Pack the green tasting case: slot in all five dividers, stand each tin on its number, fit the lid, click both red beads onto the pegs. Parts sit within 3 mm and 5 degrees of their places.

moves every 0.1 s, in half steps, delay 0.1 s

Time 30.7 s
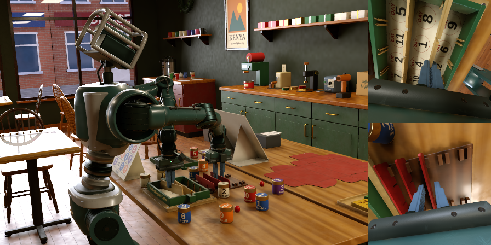C511 R533651703499600500590501544022e515568637 L479647668501600499411501455004e473548728

L500532498
L500534498
R502502500
hold
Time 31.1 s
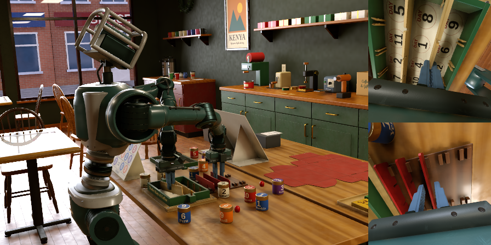C511 R533651703500600500590500544022e515568637 L479649669501600500411501455004e474549728

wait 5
R504500499
hold
hold
hold
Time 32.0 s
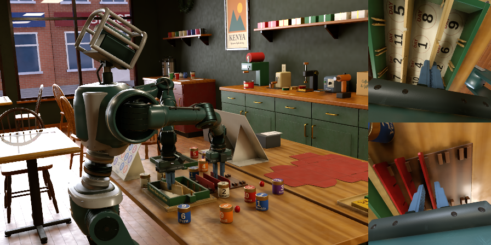C511 R533651703500600500590500544022e515568636 L479649669502600500411501455003e474549728

R502500502500500500478 L502518498e507508489
L502506498
L502484498
L502460498
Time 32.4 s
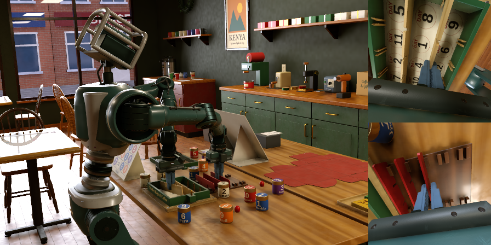C511 R534651703500600500590500544004e515568637 L479649668501600500411501455003e474548727

L500442500
L498442502
R500502500 L500456502
L502474500
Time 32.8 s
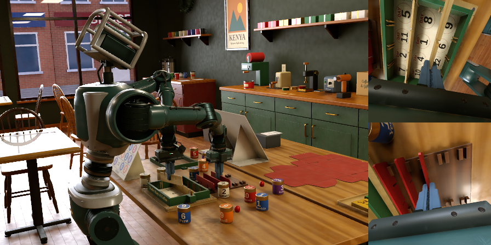C511 R534651703500600500590500544003e515568637 L479637668501600500411501455003e471541729

L500490500
L500498500
hold
hold
hold
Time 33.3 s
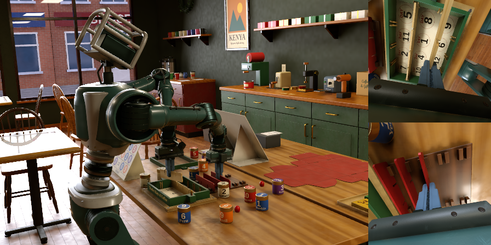C511 R534651703500600500590500544003e515568637 L480635668501600500411501455003e470539730

hold
R498502500
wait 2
L500514500511500507500
L500528500520500512500
L502524500517500510500
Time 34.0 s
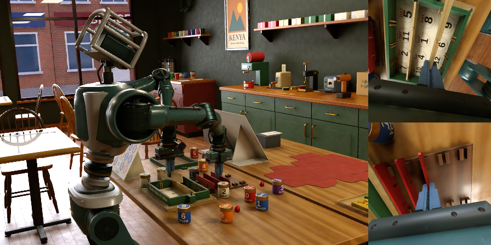C511 R533651703500600500590500544003e515568637 L480636669499600503411500455003e472539728

L500514502509500507500
L500506502504500503500
L500504500
hold
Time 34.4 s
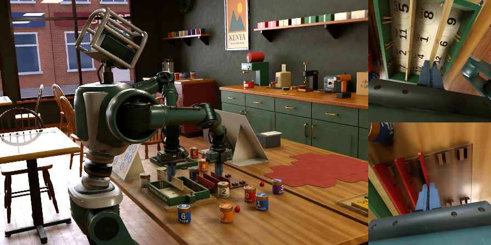C511 R533651703500600500590500544003e515568637 L480640669493599511411499455003e475542723

hold
hold
L500504500e501494494
L500508500502500498500e504496487
L500512500e505506491
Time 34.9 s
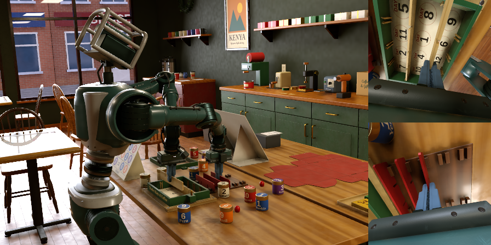C511 R533651703500600500590500544003e515568637 L480640668493599512411499455003e476541722

L500518498
L500522500
L500524500
L500530500
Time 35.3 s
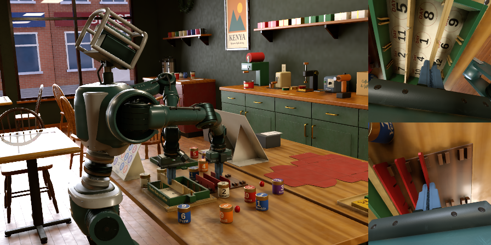C511 R533651703500600500590500544003e515568637 L480643668494599513411501455003e477544720

L500534500
L500534498
L502528498
L501528496
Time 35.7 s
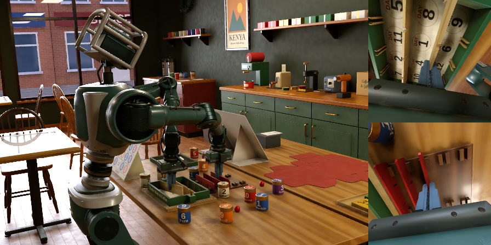C511 R533651703500600500590500544003e515568637 L479649669495599513411501455004e478547720

L501530496
hold
hold
hold
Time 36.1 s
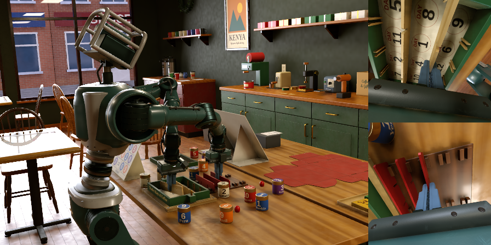C511 R533651703500600500590500544003e514568637 L480650669494599514411501455004e478548719

L500512498
L500500498
L500478498
L502454498
L502440500
